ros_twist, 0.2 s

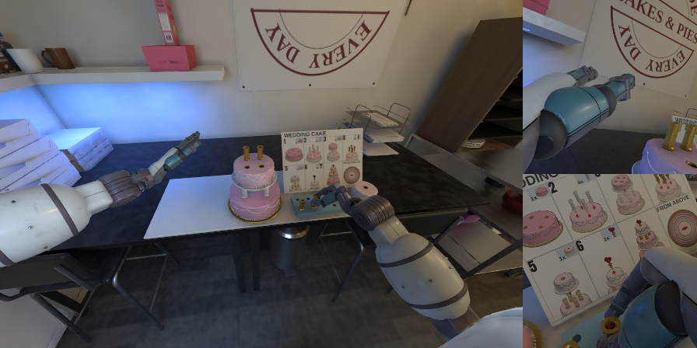R 615 -413 937, 55 48 -69, 65 -76 -1, 5, tips 21 41 153, 24 78 154, 9 53 88. L 773 17 1098, 5 -87 -48, -87 20 -46, 58, tips 88 -109 107, 46 -181 114, 8 -193 122. Base. Head -18 37. Camera 189 -27 1474, 75 -25 -61, -32 -95 0

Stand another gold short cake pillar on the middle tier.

right_twist: {linear: {x: 0.000, y: 0.000, z: 0.000}, angular: {x: 0.00, y: 0.00, z: 0.00}}
right_gripper: {position: 0.000}
right_thumb: {thumb_x: 0.000, thumb_y: 0.000, thumb_z: 0.000}
right_index: {index_x: 0.000, index_y: 0.000, index_z: 0.000}
right_middle: {middle_x: 0.000, middle_y: 0.000, middle_z: -0.011}
left_twist: {linear: {x: 0.000, y: 0.000, z: 0.000}, angular: {x: 0.00, y: 0.00, z: 0.00}}
left_gripper: {position: 0.058}
left_thumb: {thumb_x: 0.000, thumb_y: 0.000, thumb_z: 0.000}
left_index: {index_x: 0.000, index_y: 0.000, index_z: 0.000}
left_middle: {middle_x: 0.000, middle_y: 0.000, middle_z: 0.000}
cmd_vel: {linear: {x: 0.000, y: 0.000}, angular: {z: 0.00}}
head: {pan: 0.00, tilt: 0.00}
